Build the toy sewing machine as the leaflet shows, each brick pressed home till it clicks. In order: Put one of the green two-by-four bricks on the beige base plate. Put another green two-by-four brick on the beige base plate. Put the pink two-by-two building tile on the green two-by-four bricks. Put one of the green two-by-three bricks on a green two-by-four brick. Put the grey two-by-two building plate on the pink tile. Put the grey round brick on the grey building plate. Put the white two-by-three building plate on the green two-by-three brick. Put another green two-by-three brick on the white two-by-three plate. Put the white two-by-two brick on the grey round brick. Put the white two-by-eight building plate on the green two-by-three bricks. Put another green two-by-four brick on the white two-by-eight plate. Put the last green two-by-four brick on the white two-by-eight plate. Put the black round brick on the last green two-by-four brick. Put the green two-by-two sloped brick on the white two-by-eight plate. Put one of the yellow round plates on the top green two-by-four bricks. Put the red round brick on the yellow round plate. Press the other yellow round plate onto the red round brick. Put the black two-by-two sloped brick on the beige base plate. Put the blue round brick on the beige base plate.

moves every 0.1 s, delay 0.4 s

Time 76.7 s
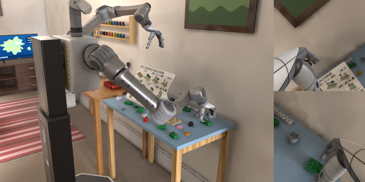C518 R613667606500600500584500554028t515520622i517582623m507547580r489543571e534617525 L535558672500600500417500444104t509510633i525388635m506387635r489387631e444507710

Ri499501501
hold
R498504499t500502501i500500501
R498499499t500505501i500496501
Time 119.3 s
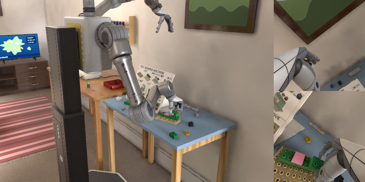C518 R565659617500600500579500562014t516529622i523570623m507548568r489546561e508617521 L552533683500600500417500444104t509510633i525388635m506387635r489387631e460481721

Rt506522493
Rt506522493
Rt507522493
Rt507522493
Rt507522493
Rt507522492
Rt508522492i500477488
Rt508522493
R500501502500498500500t508522493i501478489
R502501504500496500500t508523492i504479490
R503502505500495500500t508523492e515494500
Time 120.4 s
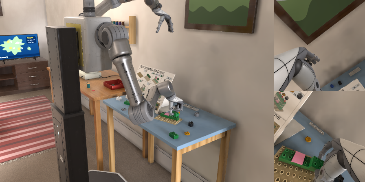C518 R565660617500600500579500562013t516530621i523570623m507548568r488547561e508617521 L552533683500600500417500444104t509510633i525388635m506387635r489387631e460481721

R503503505500494500500t508523492e515494500
R502504503500495500500t508523492
R500503502t508523492
R499502501t508523492
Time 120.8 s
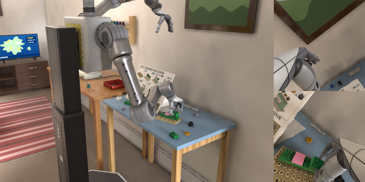C518 R566660618500600500576500564014t516529622i519570623m507548568r488547561e510617521 L552533683500600500417500444104t509510633i525388635m506387635r489387631e460481721

Rt508523492
R499501500t508523492
Rt508523492
Rt508523492
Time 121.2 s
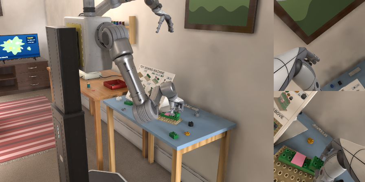C518 R567661619500600500573500568014t516529622i518570623m507548568r488547561e513616521 L552533683500600500417500444104t509510633i525388635m506387635r489387631e460481721

Rt508523492
R499501500500498500500t508523492
R499501500500496500500t508523492
R499501500500494500500t508523492
R499501500500493500500t508523492
R499501500500493500500t508523492
R499500501500494500500t508523492
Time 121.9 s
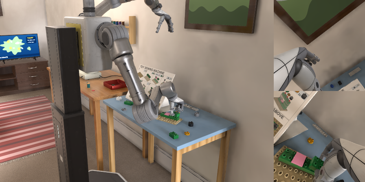C518 R566661619500600500572500569014t516529622i518570623m507548568r488547561e513615521 L552533683500600500417500444104t509510633i525388635m506387635r489387631e460481721

Rt508523492
Rt508523492
R499501500t508523492
R499503499t508523492
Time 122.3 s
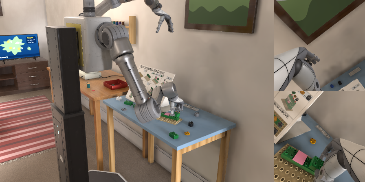C518 R566661620500600500566501575014t516529622i518570623m507548568r488547561e516614519 L552533683500600500417500444104t509510633i525388635m506387635r489387631e460481721

R499505499t508523492
R499506500t508523492
R499507500t508523492
R499509500t508523493
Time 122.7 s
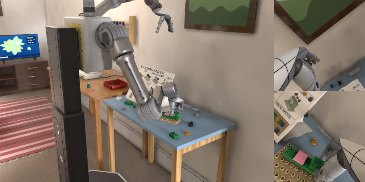C518 R566661620500600500564501577014t516529622i518570623m507548568r488547561e517613519 L552533683500600500417500444104t509510633i525388635m506387635r489387631e460481721

R499510500t508523493
R499512500t508523493
R499511500t508523493
Rt502523493i504479490
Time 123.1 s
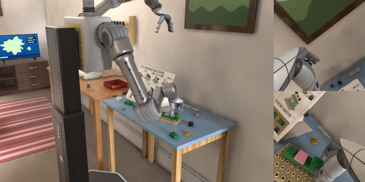C518 R566662620500600500564500577014t516529621i518570623m507548568r488547561e517613519 L551533683500600500417500444104t509510633i525388635m506387635r489387631e460481721

Rt502523493
Rt502523494
Rt502524494
R499508499t501512498i502489497
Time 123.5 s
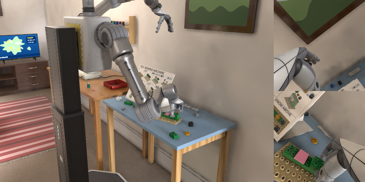C518 R566663620500600500564500577015t516528621i518570622m507548568r488547561e517613519 L551533683500600500417500444104t509510633i525388635m506387635r489387631e461482721

R499505499t500501500i500500501
R499502499t500499500i500501500
R499500499
R499494500t500499500i500501500
R499486500i500501500
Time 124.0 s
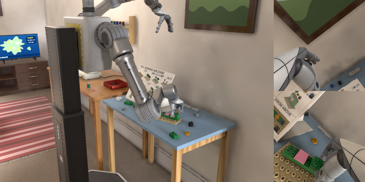C518 R567664620500600500564500577015t516527621i518569622m507548568r488547561e517613519 L552533683500600500417500444104t509510633i525388635m506387635r489387631e461482721

R497478501501498499500t499496500i499505500m500500501
R493472502501494500500t499492501i499510500m500499506r500498505
R485473508500490500500t499494501r501497507
R474479513500487501500t499498501i499505501m500500507r501497507
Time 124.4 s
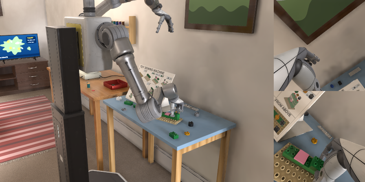C518 R567662620499600500564501577019t516525621i518572623m507548568r488547561e517613519 L552533683500600500417500444104t509510633i525388635m506387635r489387631e460482721

R462489519500484501500m499500506r501499506
R454496523500482501500m499500506
R449502526500481501500
R447505527501480502500m500500502r500500501
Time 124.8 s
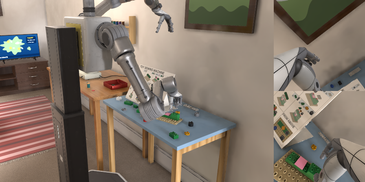C518 R563652622500600500556500583029t515519622i517581623m507547573r489544566e521611517 L552533683500600500417500444104t509510633i525388635m506387635r489387631e460481721

R448506526501480502500
R448506526501480502500
R447505526500480502500
R448505526500481502500
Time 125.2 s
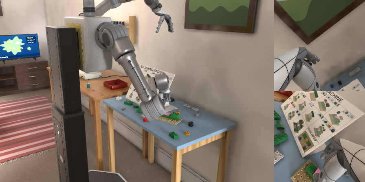C518 R547650630499600500537500593028t515520622i516581624m506547580r490544570e523611521 L552533683500600500417500444104t509510633i525388635m506387635r489387631e460481721

R448505527500481502500
R448506527500480502500
R448505526500480501500
R448505526501480501500
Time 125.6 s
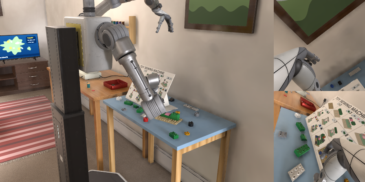C518 R523652642497600500506501600028t515520622i516581624m506547580r490544571e523613529 L552533683500600500417500444104t509510633i525388635m506387635r489387631e460481721

R450506525500481502500
R455508523500483502500
R462510519500485501500
R471513514500488501500
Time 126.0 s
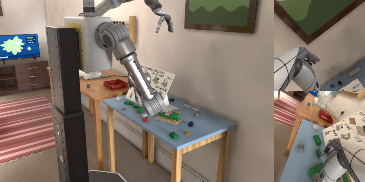C518 R502654653496600498478501598028t515520622i516581624m506547580r490544571e524614542 L552533683500600500417500444104t509510633i525388635m506387635r489387631e460481721

R481514509500491501500
R491514504
R498511500
hold
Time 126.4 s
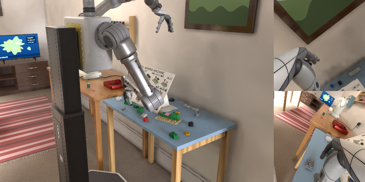C518 R485657662495600497456501590028t515520622i516581624m506547580r490544571e523615557 L552533683500600500417500444104t509510633i525388635m506387635r489387631e460481721

R500502499
R500501499500499500500
hold
hold
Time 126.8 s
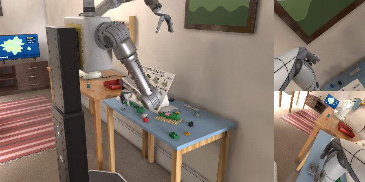C518 R481662664495600496451501587028t515520622i516581624m506547580r490544571e522615561 L552533683500600500417500444104t509510633i525388635m506387635r489387631e460481721

hold
hold
hold
hold
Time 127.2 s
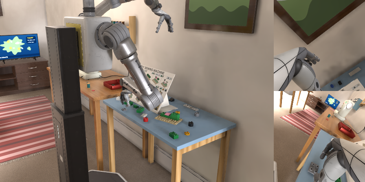C518 R481662664495600496450501587028t515520622i516581624m506547580r490544571e523614561 L552533683500600500417500444104t509510633i525388635m506387635r489387631e460481721

hold
R499507500501500500500t500503500i500496500
R498514502501499500500t501504500i501495500
R497518502t501504500i501495500
R498518502t501504500i501495500
R499515500t501504500i501495500
R500511499t500504500i500495500
R500506499t501505500i500495500
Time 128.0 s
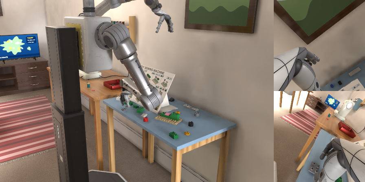C518 R481665664494600497450500587024t515522622i517578624m506547580r490544571e522615561 L552533683500600500417500444104t509510633i525388635m506387635r489387631e460481721

Rt500501500i500495500
Rt500502499i500498499
Rt500505498i501496498m500500498r500500498
Rt500505499m500500496r500500497
